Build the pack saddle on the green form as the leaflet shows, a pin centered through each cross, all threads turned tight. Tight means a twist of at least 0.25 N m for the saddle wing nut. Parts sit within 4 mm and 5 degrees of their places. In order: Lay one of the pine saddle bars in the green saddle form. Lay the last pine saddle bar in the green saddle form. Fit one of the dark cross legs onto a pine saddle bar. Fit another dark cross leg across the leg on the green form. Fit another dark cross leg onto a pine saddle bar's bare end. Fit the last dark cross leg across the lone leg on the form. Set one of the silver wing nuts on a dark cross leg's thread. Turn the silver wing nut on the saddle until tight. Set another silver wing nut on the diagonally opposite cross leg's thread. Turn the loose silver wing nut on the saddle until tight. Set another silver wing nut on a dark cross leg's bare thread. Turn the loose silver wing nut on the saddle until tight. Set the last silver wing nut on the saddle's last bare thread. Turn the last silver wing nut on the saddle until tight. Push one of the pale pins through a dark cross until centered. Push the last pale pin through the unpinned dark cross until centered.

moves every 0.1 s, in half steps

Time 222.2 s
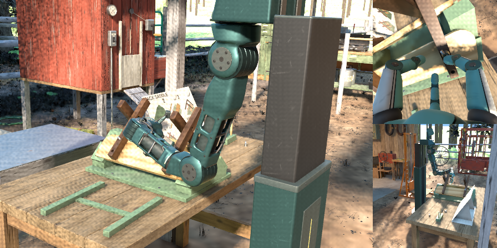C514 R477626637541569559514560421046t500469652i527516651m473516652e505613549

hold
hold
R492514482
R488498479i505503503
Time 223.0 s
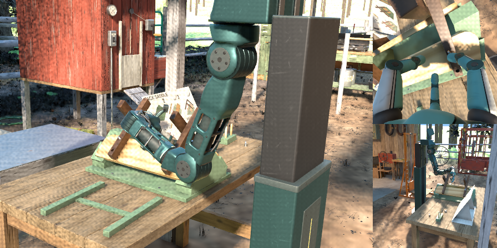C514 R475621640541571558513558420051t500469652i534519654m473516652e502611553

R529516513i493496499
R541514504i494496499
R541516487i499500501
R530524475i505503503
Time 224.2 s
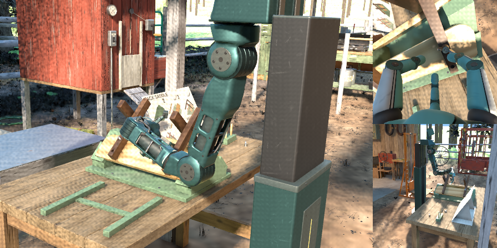C514 R475624636540571558512559420051t500469652i534520655m473516652e504612550

R510480544
R516510533i496498498
R528516512i498499500
R538514501i498499501
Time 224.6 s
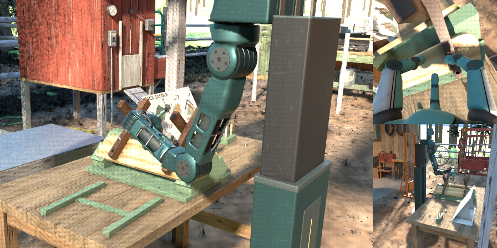C514 R477621641541571558512559420046t500469652i526515650m473516652e503611553

R539520491i500500502
R532528482i505503504
R513538477i511506507
R492546476i517510509
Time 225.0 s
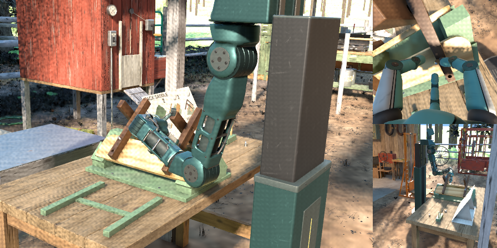C514 R482624637541570558512559420041t500469652i521512650m473516652e508614548

R469534491i509505504
R463526502i509505503
R470506500i507504502
R480480495i502501501
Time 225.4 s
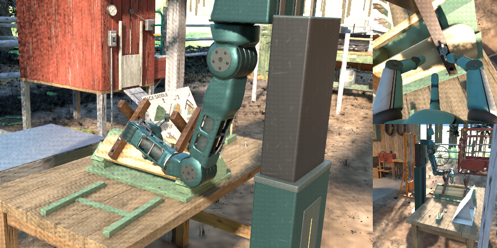C514 R476628636541571558513558420051t500469652i533519654m473516652e505613549

R492458512i498499500
R500452536i495497499
R510480544i495497498
R516510533
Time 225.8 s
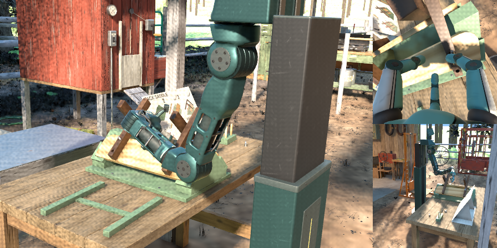C514 R475621641540571558512559420048t500469652i530517654m473516652e502611553

R528516510i497498499
R536504489
R533508472499496497500
R525520466498494495500i505503501
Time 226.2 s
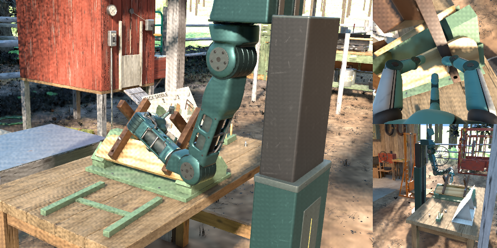C514 R480623640540571558513558420042t500469652i522513651m473516652e506613550

R505532468496494494500i507504502
R485540469493494495500i509505503
R465532485495494496500i506504502
R460520499496492494500
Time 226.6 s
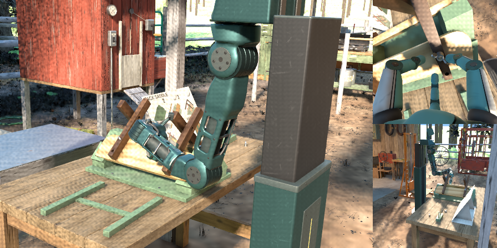C514 R479629636540571558519555419050t500469652i532518654m473516652e508614547

R467498497496492494500
R478476490495492496500i496497499
R490458509497494497500i493496498
R500456536498494495500i492495498
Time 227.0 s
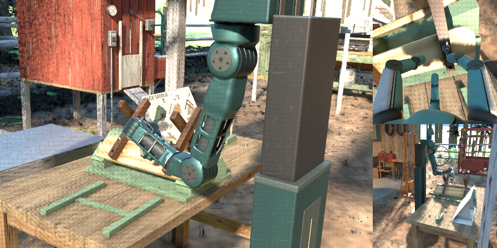C514 R474625635540571558526552419049t500469652i531518653m473516652e505613549

R510482542496494494500
R516510531496492494500i498499500
R527514508496492494500
R534504489498492495500
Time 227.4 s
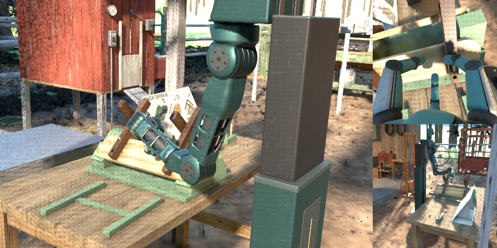C514 R477624642540571558532549419044t500469652i525514652m473516652e506613551

R533508473498494495500
R524516468496494494500i505503501
R515516476i506504502
Ri506504502
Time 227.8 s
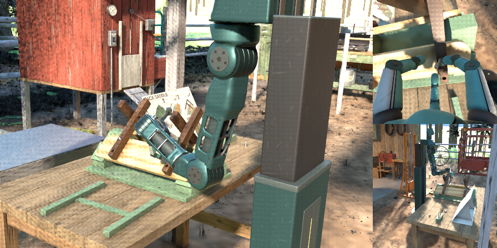C514 R482626637540571558537546419045t500469652i526515652m473516652e511614546

hold
hold
Ri502501500
hold
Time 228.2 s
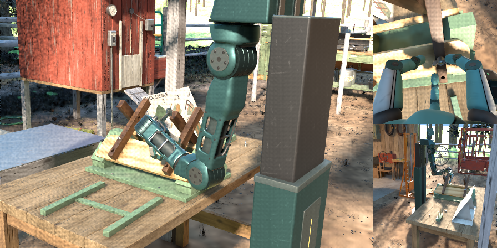C514 R482626637540571558537545419048t500469652i529517653m473516652e511614546

Rt500501501i498499500m501499501
R496492499t500507500i491495499m506496500
R492484497t500506500i494496499m504497500
R487476493t500507498i489493496m510494497
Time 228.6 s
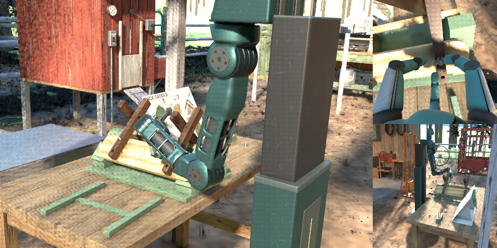C514 R481625636540571558537545419038t500474652i525514653m476514652e510614546

R489476490502502501500t500516493i478487489m521488489
R501480490509514512500t500525487i469482480m531482480
R517488493515526522500t500524488i472484481m528484481
R522500499512524519500t500490507i511506509m488507509
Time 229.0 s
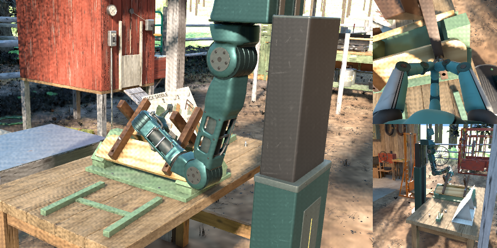C514 R482621634540571558526552419000t500492644i506503643m495503643e510614546

R514508507t500487507i511506508m489506508
R510516512t500488507i512507508m487507508
R511520517502502501500i507504503
R509514512509512510500t500499501
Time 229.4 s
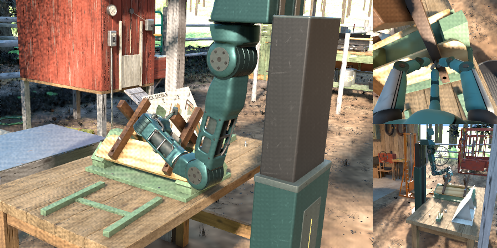C514 R484624637540571558519555419024t500479653i517510652m483510652e510614546

R507504505516526521500i501500500
R503498499520534528500
R503498497521536531500
R503500497521536531500m501500500
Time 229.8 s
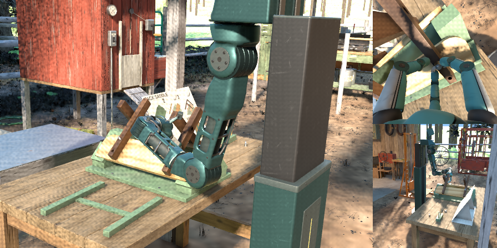C514 R486624637540571558492566425026t500479653i518510652m481511653e508614548

R503500497520536528500
R501502496520538528500
R501502496519538530500
R501502496521536531500
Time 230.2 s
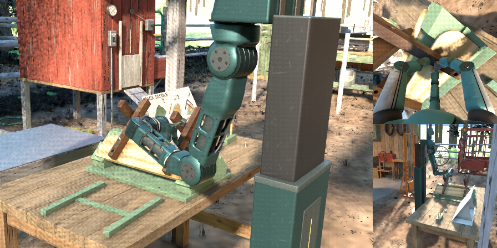C514 R486624636540571558460571441025t500479653i518510652m482511653e505612551

R501502496521536531500
R501502496520536528500i501500501
R501502496520536528500
R501502496519538530500
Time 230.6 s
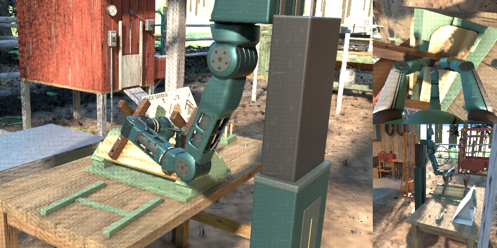C514 R487625636540570559434567465025t500479653i517510652m482510653e501611554

R501502496519536530500
R499500497512524519500
hold
Ri502501501
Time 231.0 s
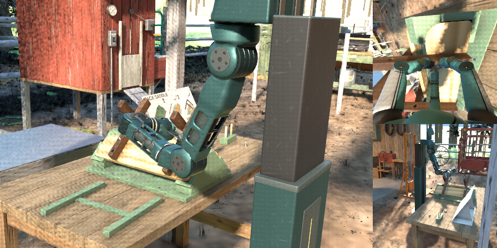C514 R487625635540571558421559484025t500479653i517510653m482511653e498609556

R500500500500500500500i502501500
hold
R500500500498498499500t500498500i503502500m499501500
R499498504491486488500t500493500i509505500m493504500
R499496504485474478500t500490500i513507500m491505500
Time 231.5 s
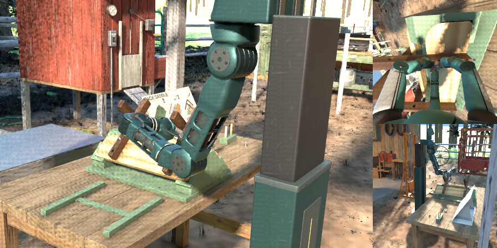C514 R487625635540571558423560479030t500477653i520512653m480511653e499609556

R495492496494490492500i513507500
R491488484510516514500i504502500
R490486481514522520500i499499500
R492488487
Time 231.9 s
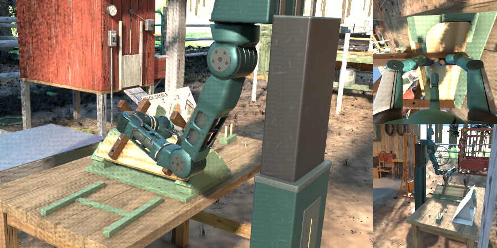C514 R486623633540571558421559482047t500469653i529517653m473516653e498609556

R501484498
R506482508
R508482513
R507488515499500497500
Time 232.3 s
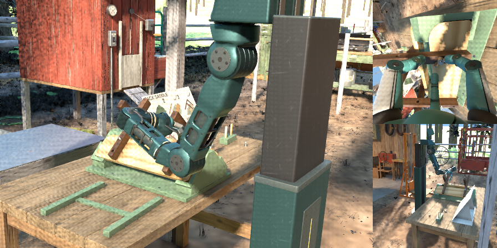C514 R486619634540571558420558483046t500469653i528516653m473516653e497609557

R506504519493488489500
R503524522485474478500
R491532514480464472500
R473530503479462469500
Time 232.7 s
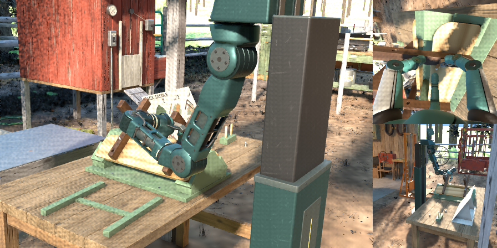C514 R486622638540571558432566467046t500469653i528516653m473516653e499610556

R461522503479462469500
R457516506478462471500
R463500497480464472500
R471484487480464472500i498499500
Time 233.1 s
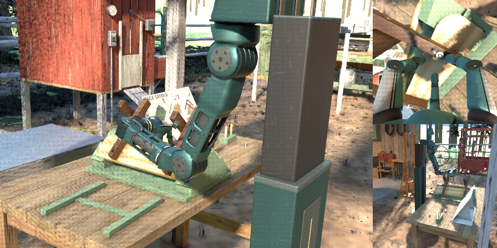C514 R479625638541571558459570442048t500469653i530517653m473516653e499610554

R482468504480462472500i496498499
R493462531480462472500i496497499
R503486539480464472500i499499500
R509516529479464469500
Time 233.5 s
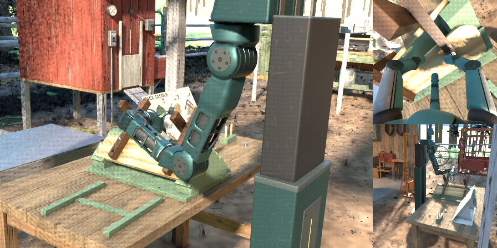C514 R476620642540571558491566426045t500469653i526515653m473516653e500610554

R520524505479464469500
R527514484481462470500
R529514466480462472500
R525522460480466472500i504503501
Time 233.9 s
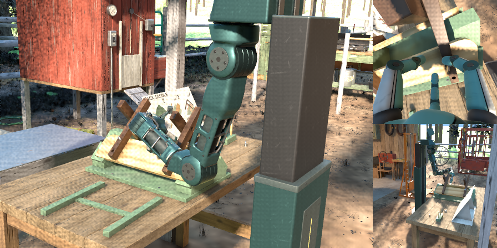C514 R480624640540571559525553419042t500469653i523513652m473516653e507613549

R515520469486478480500i506503501
Ri506504501
Ri506503501
Ri505503501
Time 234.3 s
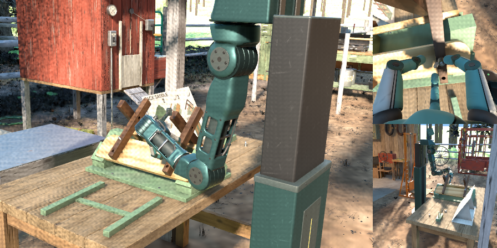C514 R482626637540570559538546419045t500469653i527515652m473516653e511614546

Rt500502500i501500501m503499500
R499498496t500508500i493496500m505497500
R496490494t500505500i491495500
R489482490t500505500i495497500m505497500
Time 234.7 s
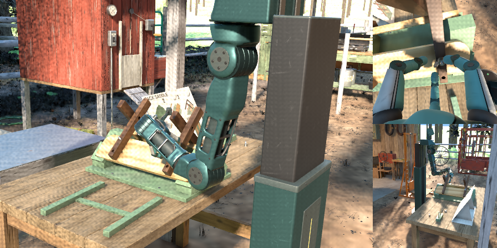C514 R482625637540570558537546419037t500475653i524514653m476514653e511614546

R488476487t500505500i494496499m505497500
R500480487502504505500t500504499i496498498m504498498
R516490491504508508500t500511495i486492493m514492493
R522502499502508505500t500502499i497498499m503498499
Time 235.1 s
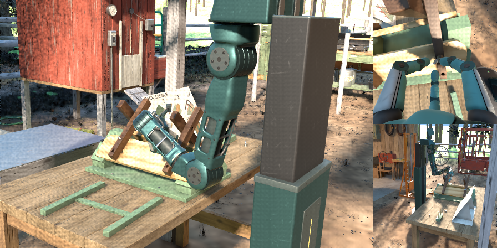C514 R481621634540571558534548419022t500480651i516509651m483510651e510614546

R516510508t500507498i492495497m509495497
R512516515t500509496i489494494m511493494
R509520516502502501500t500496502i505503503m495503503
R509514512509512510500m490506505
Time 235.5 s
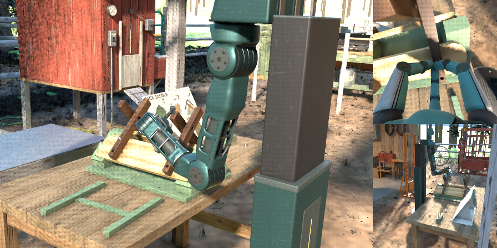C514 R484623636540571558532548419002t500489648i507504647m493504646e511614546

R509508505514526520500m486508508
R509508505518534528500m484509509
R509510505517536529500m482510509
R509510505519536530500m481511509
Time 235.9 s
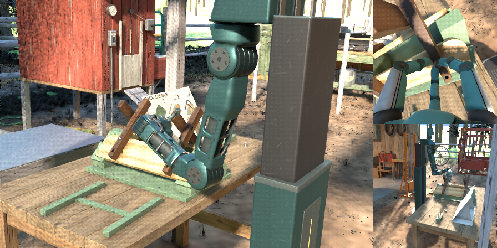C514 R485623636539571559506562422017t500479652i516510652m491505647e510614547

R508512507520538528500i502501500m480512509
R506514506520538528500i503502501m479512510
R504516506518538528500m479512510
R504518508517536529500i505503502m478513510
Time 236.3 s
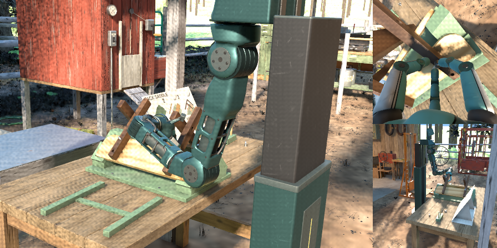C514 R486622635540570559474570434019t500479652i515509651m487507649e507613549

R504518508517538529500m477513509
R503520510517538529500m476514509
R503520510517538529500i506503502m476514508
R502520511519538530500m475514508
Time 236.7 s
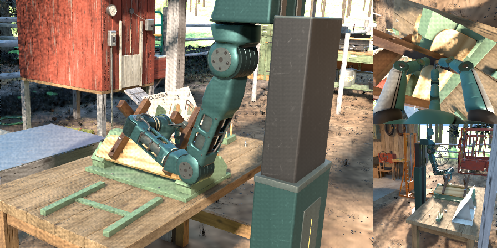C514 R487622634539570559446570453021t500479652i516509652m485508651e503612552

R502520513519538530500i507504502m475514508
R502520513517538529500m475514508
R499520515517536529500i508505503m475514507
R498520518510526519500i508505503m476514507
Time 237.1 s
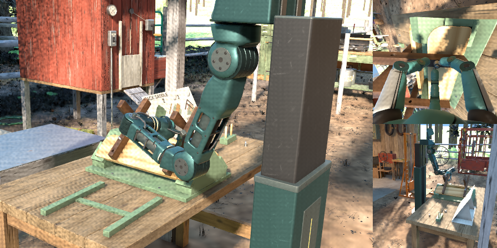C514 R487623633539570560424561478026t500479652i520512653m484509652e500610554

R502516518504514508500i499500500
R504514518i496498499m474515508
Rm473516507
Rt500498500i499500499m470517507
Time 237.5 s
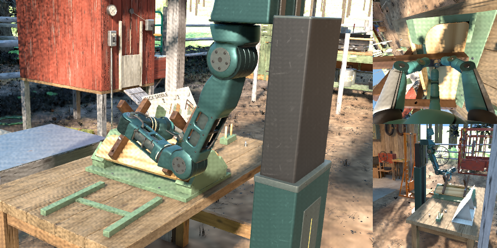C514 R487623633539570559420558484024t500479652i520511653m484509652e499610555

R502510513t500492500i505503499m463521505
R497504508t500490500i508505499m459523503
R492498506i507504500m458524502
R486494503m460523501
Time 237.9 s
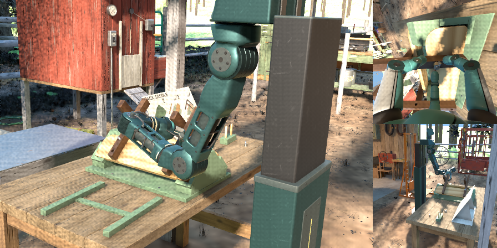C514 R487623632540571558420558484041t500470652i526515652m476514652e499610555

R481490500m463522500
R486492491m500500499
R493490489m524486499
Rm528484499
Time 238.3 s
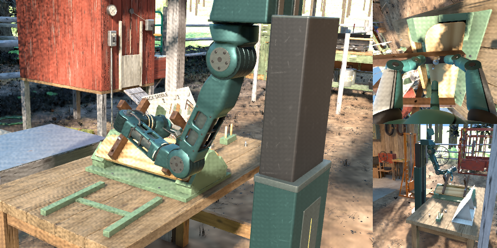C514 R484621631540571558421559484061t500469652i527516652m453527655e497609555

Rm519489498
hold
Rm504498499
hold
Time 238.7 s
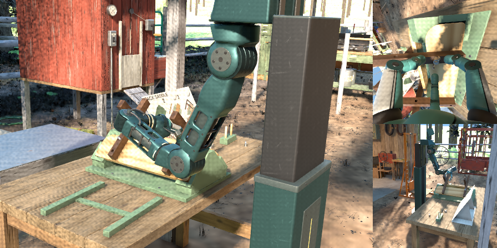C514 R484621631540571558421559484047t500469652i527516652m472516653e497609555

R499500502494492494500t500505500i496498500m504497500
R498500506485472478500t500510500i491495500m509495500
R499500510476456466500t500503499i496498499m504498499
R499500510472450460500t500511495i485491493m516491493
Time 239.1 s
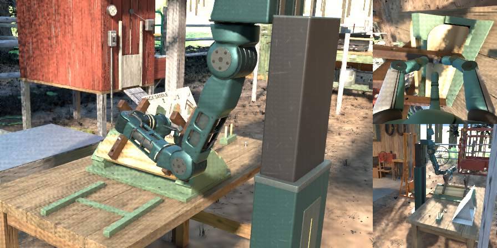C514 R484621632540571558433566466033t500476652i521512652m478513652e499610553

R498498512472450458500t500503500i497499500m503498500
R498500512472450458500t500504499i495497498m505497498
R498502512478458467500t500511496i486492493m514492493
R503508510t500499502i502501502m498501502
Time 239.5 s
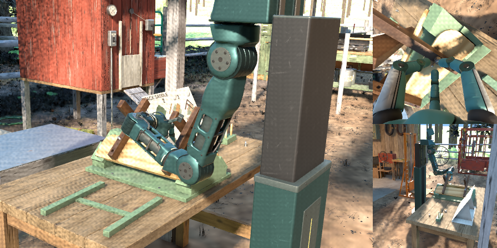C514 R484621634540571558465570438021t500480651i515509650m484509650e504612550

R507514511498492495500t500504499i494497498m506497498
R512520515t500493504i510506506m491505506
R512518513504506506500i506504503
R511510506511522517500m492504504
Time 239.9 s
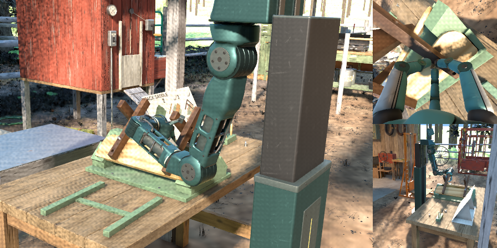C514 R485623636540571558473570434016t500482651i513508650m487508650e505613550

R506504502518534526500i504502502
R503502499521538531500m499501500
R499502496521538531500i502501501
R500504494521538531500
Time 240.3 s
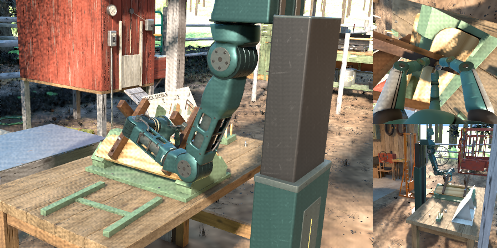C514 R487624636540571558444569455026t500479653i516510652m479512654e502611553

R498504495523538531500i503502501m504498499
R497504497522538533500m506497498
R494504498518532528500i505503502m507496498
R494504500509520516500i506503502m509495497
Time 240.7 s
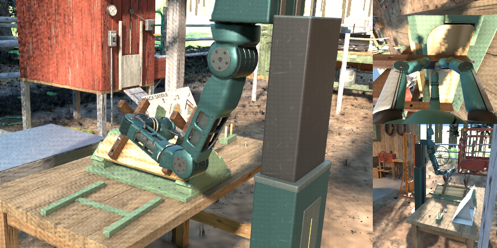C514 R488625635540571558423560480027t500479653i515509652m476514654e499610556

R493502502m510494497
Ri507504502m511493496
Ri508505502m512493496
R492500504498496499500t500495500i513508502m509495496
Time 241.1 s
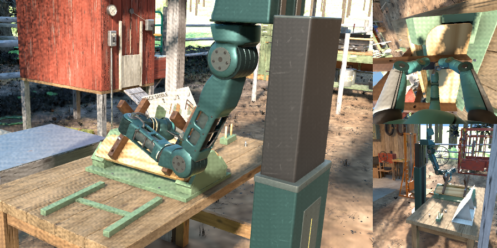C514 R488625635540571558421559483027t500479653i515509652m476514654e498609556

R492500506493486491500t500490500i520512501m504498496
R492500506487478483500i521512501m502499496
R492500504485474478500i521512501m501500496
R495498502488478481500i506503500m498501499
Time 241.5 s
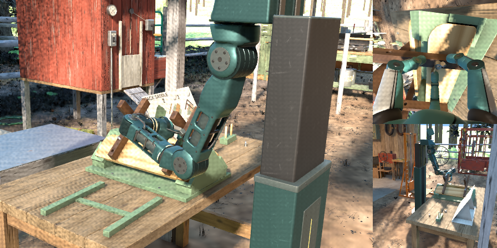C514 R486625636540571558432565468046t500469653i534520653m479512650e500610555

Ri495497500m495503502
Ri491495500m495503503
Rm496502502
R500500500
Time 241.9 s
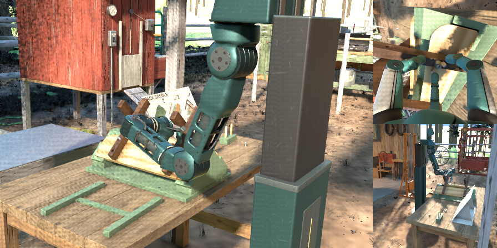C514 R486624636540571558436567462046t500469653i529517652m474515652e500611554

R496492494
R488478481
R481466476502502505500
R478464479508506513500
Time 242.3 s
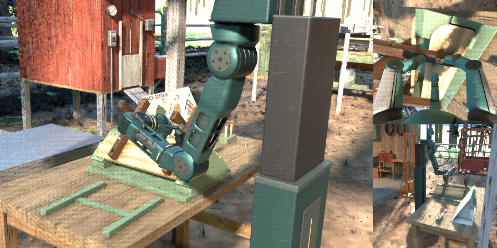C514 R484621633540571558435567463045t500469653i528516652m474515652e499610554

R478468496516512527500
R478474513527518544500
R481478529534524554500
R484484539536526560500
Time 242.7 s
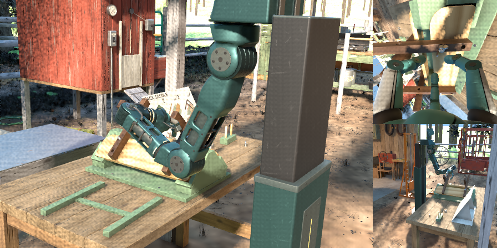C514 R479615635527569567416551482045t500469653i527516652m474515652e497609556

R488490545538528560500
R491494550538528560500
R491496554539530558500
R493498555538530560500
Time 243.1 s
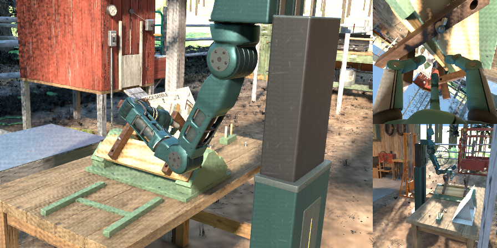C514 R477613646515559580401512509045t500469653i527516652m474515652e496607560

R491500554538532560500
R491498554536534560500
R488498551532536558500
R488498547530538558500
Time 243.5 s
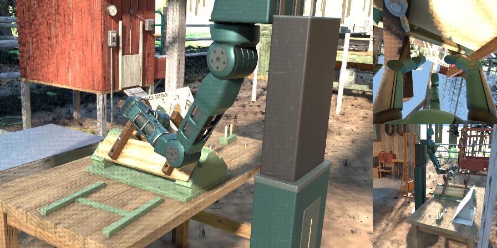C514 R475613657514543589410467530045t500469653i527516652m474515652e494604566

R487500542530542559500
R487500536526544558500
R487498529522546557500
R485496524520548556500
